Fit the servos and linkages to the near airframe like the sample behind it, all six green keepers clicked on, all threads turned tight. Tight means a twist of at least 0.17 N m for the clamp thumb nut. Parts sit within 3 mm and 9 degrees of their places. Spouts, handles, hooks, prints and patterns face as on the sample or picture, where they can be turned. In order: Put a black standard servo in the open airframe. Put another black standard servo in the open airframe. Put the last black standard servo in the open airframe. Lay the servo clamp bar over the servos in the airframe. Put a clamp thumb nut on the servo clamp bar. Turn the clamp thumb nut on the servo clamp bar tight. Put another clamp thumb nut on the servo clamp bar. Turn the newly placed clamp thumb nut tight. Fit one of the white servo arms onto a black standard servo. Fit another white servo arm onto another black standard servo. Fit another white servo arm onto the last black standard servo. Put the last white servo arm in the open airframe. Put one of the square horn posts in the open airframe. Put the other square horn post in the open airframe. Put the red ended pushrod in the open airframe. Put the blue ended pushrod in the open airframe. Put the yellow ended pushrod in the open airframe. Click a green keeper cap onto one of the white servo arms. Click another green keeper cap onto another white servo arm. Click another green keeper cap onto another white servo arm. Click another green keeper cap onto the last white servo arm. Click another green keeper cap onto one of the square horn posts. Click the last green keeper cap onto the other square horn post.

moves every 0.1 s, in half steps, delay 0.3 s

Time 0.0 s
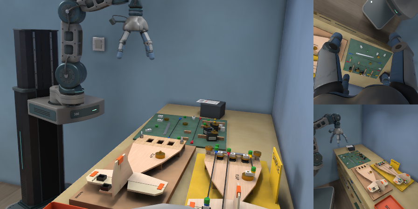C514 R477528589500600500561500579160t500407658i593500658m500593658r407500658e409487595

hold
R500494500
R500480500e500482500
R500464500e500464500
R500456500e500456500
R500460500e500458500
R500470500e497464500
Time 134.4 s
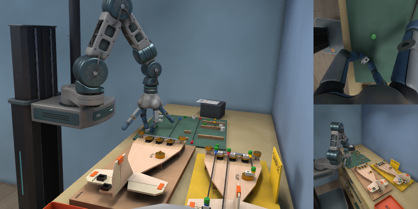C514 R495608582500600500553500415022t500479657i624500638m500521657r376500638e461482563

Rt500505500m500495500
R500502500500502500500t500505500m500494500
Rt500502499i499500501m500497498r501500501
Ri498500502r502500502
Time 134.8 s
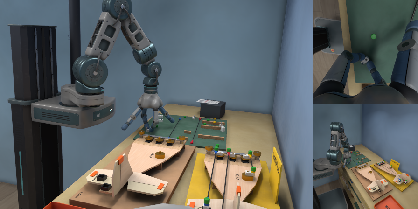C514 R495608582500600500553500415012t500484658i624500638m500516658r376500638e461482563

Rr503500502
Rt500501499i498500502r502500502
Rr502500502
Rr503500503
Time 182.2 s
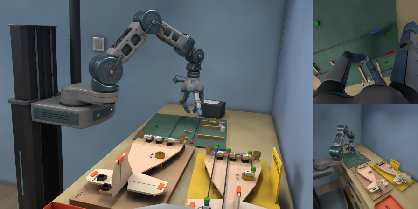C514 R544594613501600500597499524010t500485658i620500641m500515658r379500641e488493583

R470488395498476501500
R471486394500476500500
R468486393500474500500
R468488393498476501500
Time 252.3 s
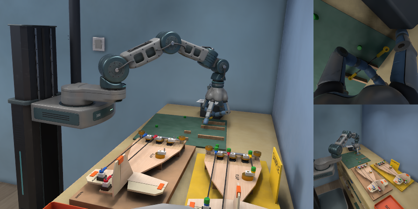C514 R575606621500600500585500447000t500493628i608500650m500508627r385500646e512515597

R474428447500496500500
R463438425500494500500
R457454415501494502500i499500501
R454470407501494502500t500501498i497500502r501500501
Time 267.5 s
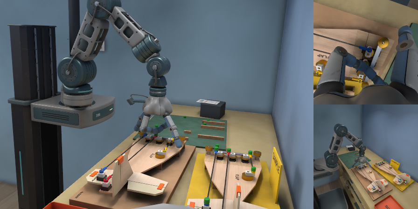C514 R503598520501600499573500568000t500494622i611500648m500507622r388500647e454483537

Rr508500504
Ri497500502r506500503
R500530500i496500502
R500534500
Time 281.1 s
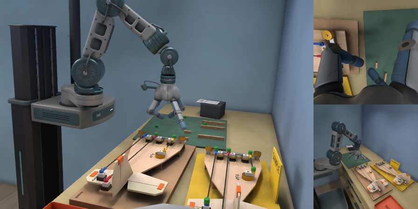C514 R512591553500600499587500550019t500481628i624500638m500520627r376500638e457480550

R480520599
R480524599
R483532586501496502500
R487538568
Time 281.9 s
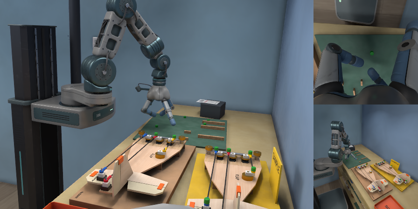C514 R504602593500600500585500553019t500481628i624500638m500520627r376500638e465481569

R499504498
hold
hold
R502510503
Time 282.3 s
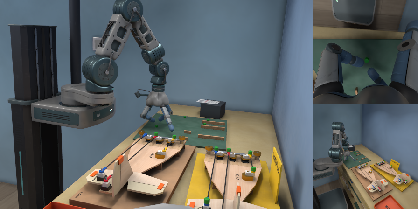C514 R504609597500600500585500553019t500481628i624500638m500520627r376500638e470484574

R502522506
R501526504
R501522502
R500514500
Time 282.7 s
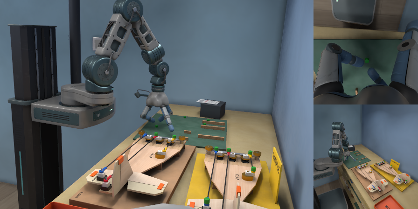C514 R504609597500600500585500553019t500481628i624500638m500520627r376500638e471484574

hold
hold
Rt500505500m500495500
hold
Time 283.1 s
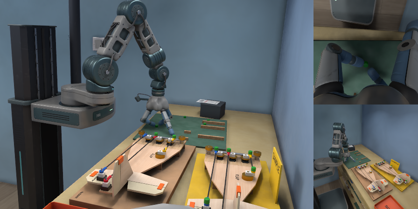C514 R504614597500600500585500553019t500481628i624500638m500520627r375500637e474486577

Rt500505500m500495500
Rt500505500m500495500
Rt500505500m500495500
Rt500505500m500495500
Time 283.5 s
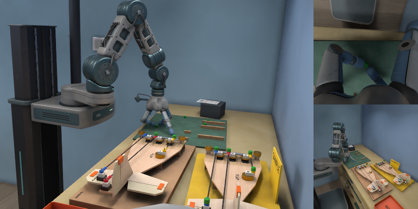C514 R504614597501600499585500553013t500484628i624500638m500517628r375500637e474486577

Rt500500499m500500499
Rt500501498i498500502m500498497r503500502
Ri495500504r506500505
Ri493500506m500497498
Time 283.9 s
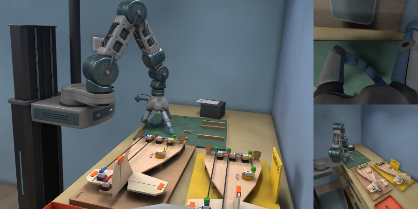C514 R504614597501600499585500553004t500489628i624500638m500512628r375500637e474486577

Ri493500506r507500506
Ri493500505
Ri494500505
R499498498i495500504
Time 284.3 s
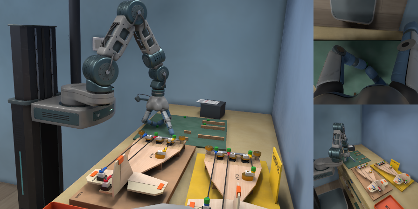C514 R504614597501600499585500553004t500489627i620500642m500512627r376500638e474486577

R498480497i494500504
R498458491i498500502r507500506
R497446470r507500505
R492446443500502500500i498500501r507500505
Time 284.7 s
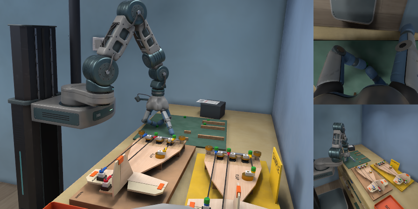C514 R504613597501600499585500553004t500489627i616500645m500512627r377500639e474486577

R488456419i499500500r507500505
R486464403500504500500
R488470396i497500502r505500503e442494434
R487472394498504501500i495500503r504500503
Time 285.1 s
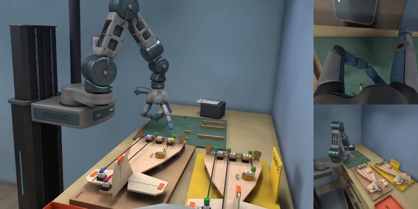C514 R503603591501600500585500553004t500489627i613500647m500512627r386500646e465481568

R484474394
R488474396498504501500
R487474394
R487474394500504500500
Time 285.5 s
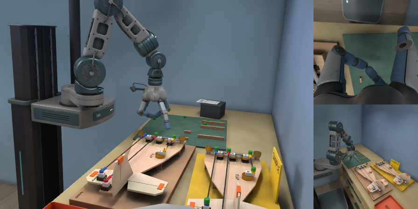C514 R500596569501600500586499551004t500489627i610500649m500512627r391500650e452479554

R485474395
R486476397498504501500
R488486406
R489500420
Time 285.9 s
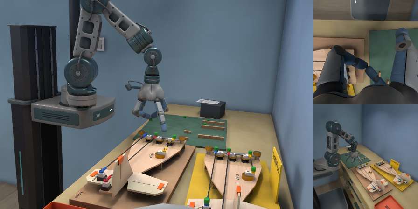C514 R497590546500600500587500549004t500489627i607500651m500512627r393500651e442478546

R495520451499502498500
R499532478
R499524496
hold
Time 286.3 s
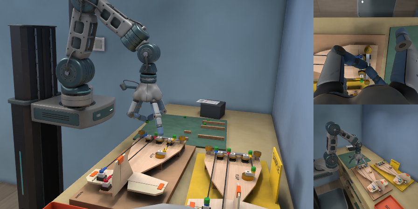C514 R493587526500600500588500547004t500489627i607500651m500512627r393500651e439478541

hold
R501500502
hold
R498500504
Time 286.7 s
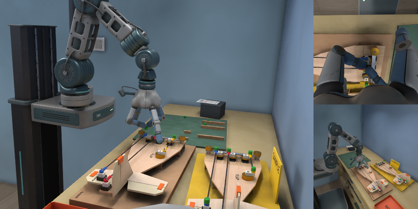C514 R493592523500600500588499547004t500489627i607500651m500512627r393500651e441479539

R498500507
hold
hold
hold
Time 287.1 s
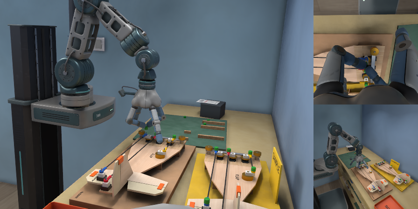C514 R493592523501600500588500547004t500489627i607500651m500512627r393500651e441479539

R500504500
R500510500
R500512500
R500514500
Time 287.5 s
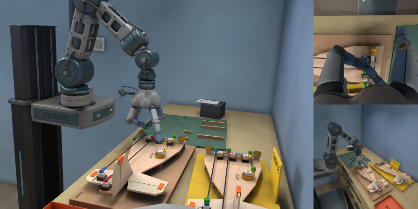C514 R493592524501600500588500547004t500489627i607500651m500512627r393500651e441479540

R500514500
R500514500
R500508500
hold
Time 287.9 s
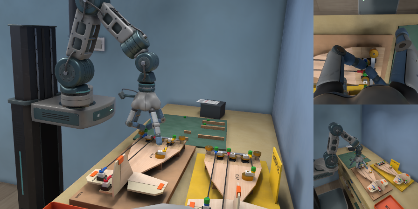C514 R493595524500600500588500547004t500489627i607500651m500512627r393500651e443479539

hold
Rt500501500m500499499
Rt500500499m500500499
Rt500498500m500502500
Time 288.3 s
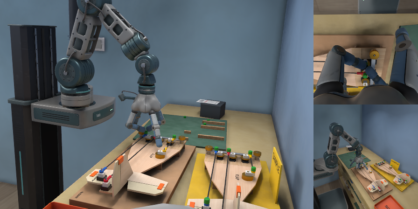C514 R493596524501600500588500547004t500489627i607500651m500512627r393500651e444480539

Rt500496500m500504500
Rt500496500i501500499r499500499
Rt500497500i509500494r491500494
Ri511500492r487500491
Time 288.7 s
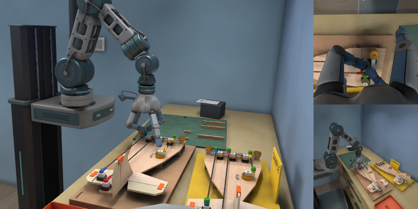C514 R493596524501600500588500547005t500488627i607500651m500513627r393500651e444480539

Ri511500493r487500490
R502496499i508500494r491500492
R502490499i507500495
R502490499t500505500i505500495m500495500r496500497
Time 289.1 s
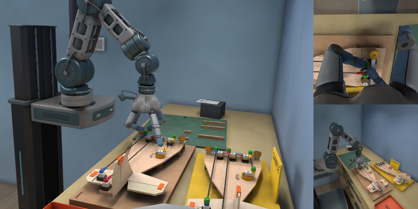C514 R493596524501600500588500547012t500484627i615500645m500516627r384500645e444480539

R502494499
Rt500505500m500495500
Rt500505500m500495500
Rt500505500m500495500
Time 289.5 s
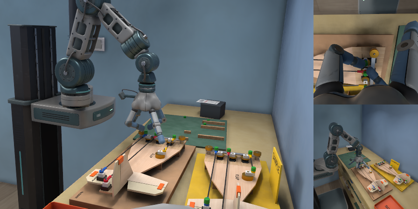C514 R493595523501600500588500547008t500487627i623500639m500514627r377500639e443480539

Rt500504500m500495500
R500504500t500501499i499500500m500498499
R500512500t500502499i497500503m500497498r503500503
R500516500t500502498i495500505r504500504
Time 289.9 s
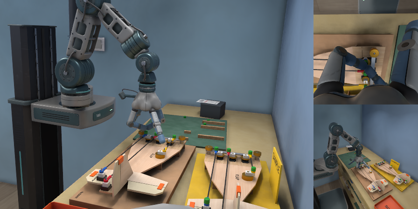C514 R493595523501600500588500547000t500492628i624500638m500509628r376500638e443480539

R500514500i493500506r505500504
R500518500t500503499m500496498r504500503
R500520500t500503498i495500504m500495496r506500505
R500524500i493500505m500495498r507500505
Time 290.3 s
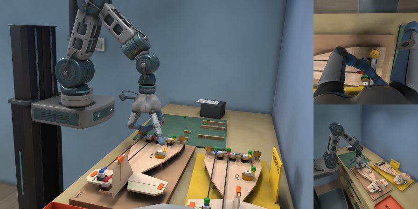C514 R494596523501600500588499547000t500493626i621500641m500508627r379500641e444480539

R500528500i493500505r507500505
R498530501i493500505r507500505
R497532500i493500505r507500505
R497534500t500502503i494500504r507500505
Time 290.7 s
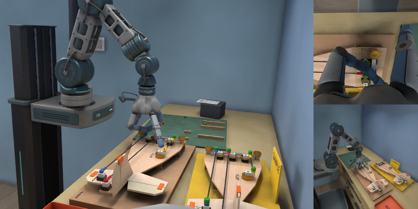C514 R494597523501600500588499547000t500494623i613500647m500507623r386500646e446480538

Ri497500502
Ri501500499r502500501
Ri501500499r499500499
hold
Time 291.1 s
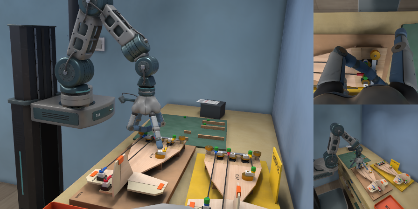C514 R494598523502600499588499547000t500494621i606500652m500507621r394500652e446480538

R498528501i497500502r501500501
R498520501i496500502r504500502
R498512501r503500501
R498504501i499500501r499500499
R498496501t500501503i502500499m500497502r496500497
R497488500t500497503i510500493m500502502r489500493
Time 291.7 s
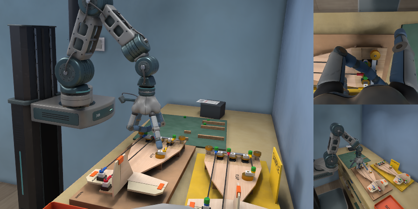C514 R494598523501600499588499547000t500494621i604500653m500507621r395500653e446480538

R501474502t500489502i513500491m500510502r486500490
R504456505t500488501i513500491m500512501r484500488
R516454521501504502500i513500489r488500491
R535466546501508502500
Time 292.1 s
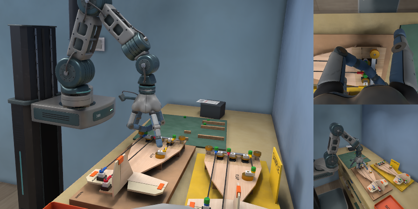C514 R493596523501600500588500547000t500493626i606500652m500508626r393500651e444480539

R552484568500510500500r497500497
R561500582500510500500e546506520
R564508587500512500500e558510523
R566514586500512500500i501500499e565512528
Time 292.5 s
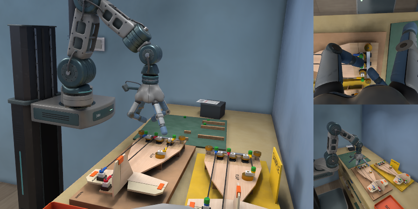C514 R497587528500600500590500544019t500481627i621500641m500519627r377500639e442478542

R567514587500512500500
R564514587500512500500
R564514587502512499500
R566514586502512499500
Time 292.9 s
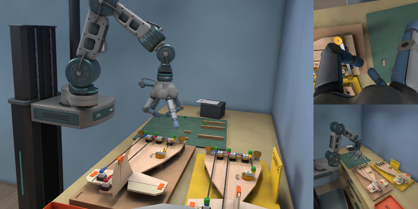C514 R511588546500600500593500536020t500481627i624500639m500520627r376500638e453480547

R566514586502512499500
R564514587500512497500
R564514587499512498500
R566512586500510500500
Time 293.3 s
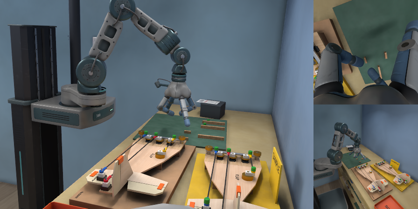C514 R525591565499600500596501527020t500481627i624500638m500520627r376500638e468483556

R566514586502510499500
R566514586500512497500
R564516587500512497500
R564520587502512499500
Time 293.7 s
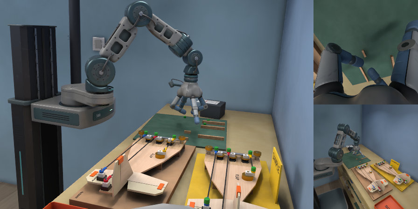C514 R540594584499600500598501518020t500481627i624500638m500520627r376500638e483489568

R557528575500512500500
R546536560499510498500e541550544
R533542543500506497500e530542530
R517544522
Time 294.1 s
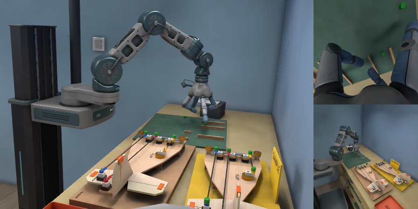C514 R554598602499600500600501509020t500481627i624500638m500520627r376500638e496497581

R506534508
R500516500
hold
hold
